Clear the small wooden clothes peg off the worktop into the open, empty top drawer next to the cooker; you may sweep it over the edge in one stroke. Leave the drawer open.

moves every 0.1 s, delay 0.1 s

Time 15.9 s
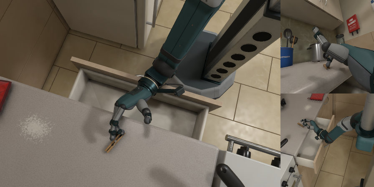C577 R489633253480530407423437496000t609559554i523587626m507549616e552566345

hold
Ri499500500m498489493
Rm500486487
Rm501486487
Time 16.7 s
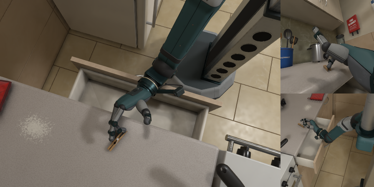C577 R489632253480530407423436496000t609559554i521587626m505542609e553566345

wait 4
R502505503
Re501500502
R501504503e503503505
Re503502504
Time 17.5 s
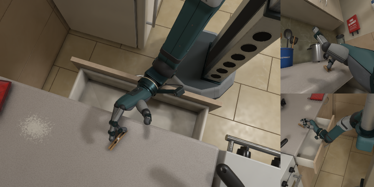C577 R489632253480530407423436496000t609559554i521587626m505541607e552565344

R501504503e502502503
Re502502503
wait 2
Rm501489486
R502504503m500489486
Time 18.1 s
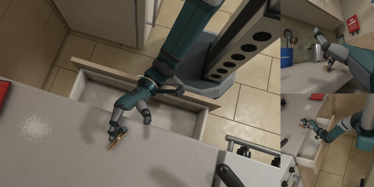C577 R489632253480530407423437496000t609559554i521587626m505539606e552565345

hold
Rm500494493
Rm500495495
hold
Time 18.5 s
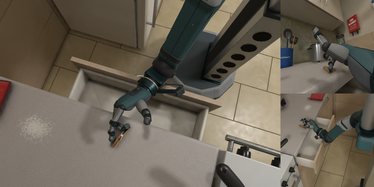C577 R489632253480531407423437496000t609559554i521587626m506533596e552564344

hold
hold
hold
Rm499495488
hold
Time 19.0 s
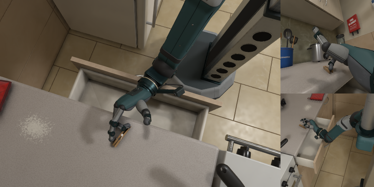C577 R489632253480531407422437496000t609559554i521587626m506532593e552564344

hold
Rm499497495
Rm499498495
Rm499498494
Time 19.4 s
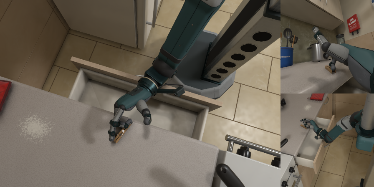C577 R489632253480531407422437495000t609559554i521587626m505529583e552564344

Rm499498494
Rm499498494
hold
hold
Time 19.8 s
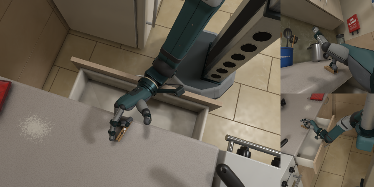C577 R489632253480531407422437496000t609559554i521587626m505529578e552564344

hold
hold
R501501502e504505505
Re504504505
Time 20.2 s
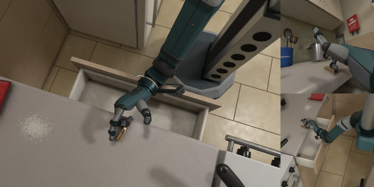C577 R489632253480531407422437496000t609559554i521587626m505529577e552565344

R501499502e503501503
R501498502e502499502
R501496501e502498502
R500495501e501497501
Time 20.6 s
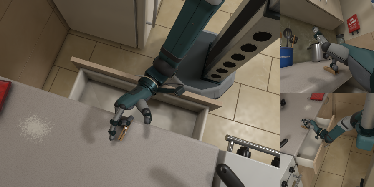C577 R490632253480531407422437495000t609559554i521587626m505528576e553564345

R500495501e501497501
R500496501e500497501
R500496500e500497500
R500497500e500497500
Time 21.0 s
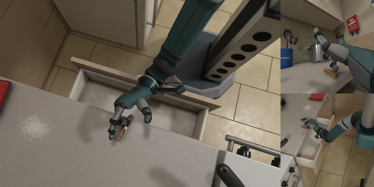C577 R489630254480531407422437496000t609559554i521587626m504527575e553563345

Re500499500
hold
hold
Rm501505515
hold
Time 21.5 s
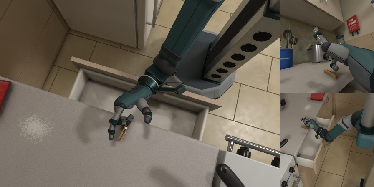C577 R490630253480531407422437496000t609559554i521587626m505528579e553562345

Rm501507515
Rm500509514
Rm500510514
Rm499512513
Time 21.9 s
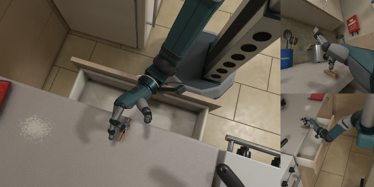C577 R490630253480531407422437496000t609559554i521587626m506539601e553562345

Rm499511512
Rm499508509
Rm500506507
Rm500504506
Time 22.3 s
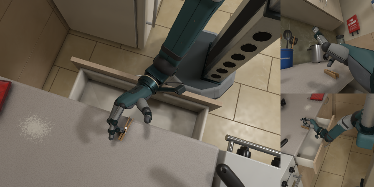C577 R490630253480531407422437496000t609559554i521587626m504550613e553562345

Rm500504506
Rm500504506
Rm500504505
R500502500m500504505e500503500
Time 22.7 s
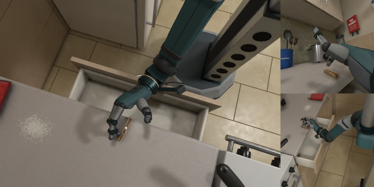C577 R490630253480531407422437496000t609559554i521587626m505556622e553562345

R500505500m500504504e500506500
R500506500e500506500
Re500503500
hold
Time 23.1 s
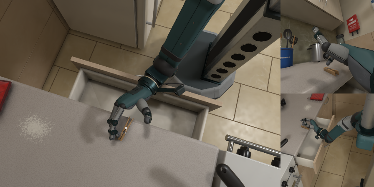C577 R489631253480531407422437496000t609559554i521587626m504560626e553564345

hold
hold
Rm500495500
Rm500482490
Rm501482490
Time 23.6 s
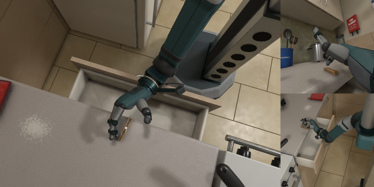C577 R489631253480531407422437496000t609559554i521587626m503552623e553564345

Rm502483488
Rm499485487
Rm499485486
Rm502486486
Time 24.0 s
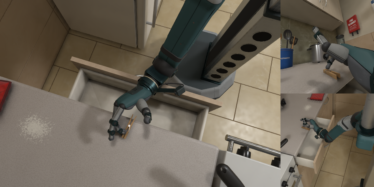C577 R489630253480530407423437496000t609559554i521587626m505539613e553564345

Rm502487486
Rm504488485
Rm503489485
Rm501490484
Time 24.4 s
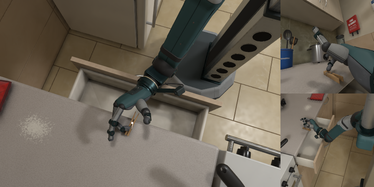C577 R489630253480530407423437496000t609559554i521587626m508530600e553564345

Rm497491484
Rm496493484
Rm495496488
Rm497502495
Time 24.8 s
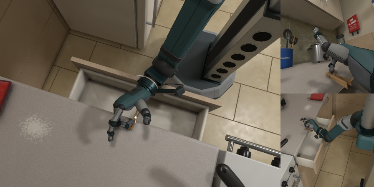C577 R489630253480531407422437496000t609559554i521587626m506523582e552563344

Rm497505499
Rm497509503
Rm498509503
Rm500508501
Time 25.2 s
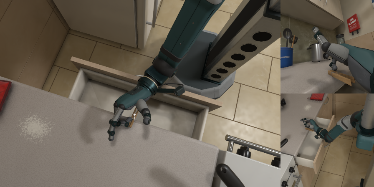C577 R489632253480532407422438495000t609559554i521587626m503533581e552564345

Rm501504498
hold
hold
hold
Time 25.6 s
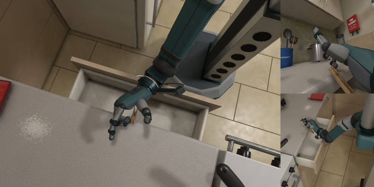C577 R489631253480531407422437496000t609559554i521587626m504537579e553564345

hold
hold
hold
R500497500e500497500
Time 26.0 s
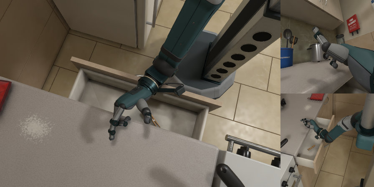C577 R489631253480531407422437496000t609559554i521587626m504537579e553564345

R500493500e500493500
R500491501e500491500
R501494501e500494500
Re500498500
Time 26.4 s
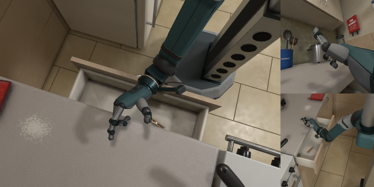C577 R490628254480531407422437496000t609559554i521587626m504537579e553561345

hold
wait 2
Rt505493497i500504500m501502506
Rt515465483i499504501m501505512
Ri499504501m501507513
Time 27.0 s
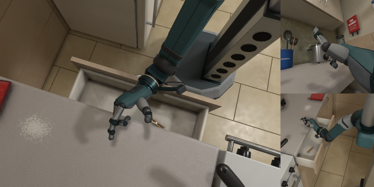C577 R490629253480531407422437496000t612555552i521589626m505537583e553561345

Rt508472490i499504501m500508513
Rt501486499i500506499m500510512
Ri500508499m499511512
Rt500497502i501507499m500513511
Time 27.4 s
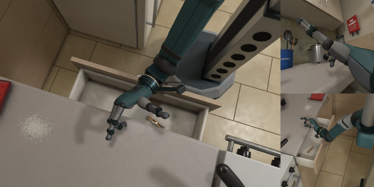C577 R490629253480531407422437496036t623521540i521596626m505548600e553561345

Ri500505499m500514510
Ri500505498m500515508
Rm500516508
Rm500517506
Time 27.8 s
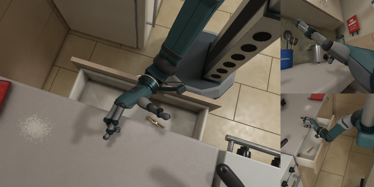C577 R490629253480531407422437496050t623519542i521602626m505567613e553561345

Rm499518505
Rm499517504
Rm500513503
Rm500510503
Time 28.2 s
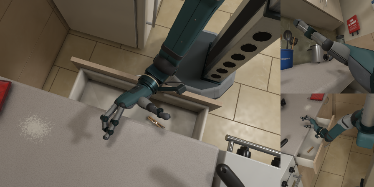C577 R490629253480531407422437496061t623519542i521602625m504589621e553561345

Rm500508503
Rm500507502
Rm500507502
Rm500507502
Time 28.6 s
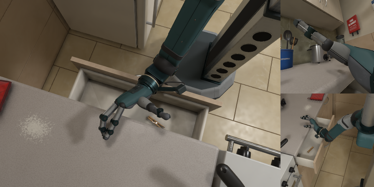C577 R490629253480531407422437496066t623519541i521602625m504599624e553561345

Rm500505501
Rm500503500
hold
hold
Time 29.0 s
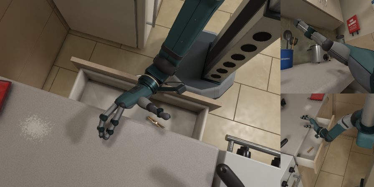C577 R490629253480531407422437496070t623519541i521602625m504606625e553561345

hold
hold
hold
hold
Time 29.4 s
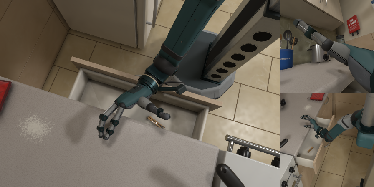C577 R490629253480531407422437496070t623519541i521602625m504606625e553561345

done
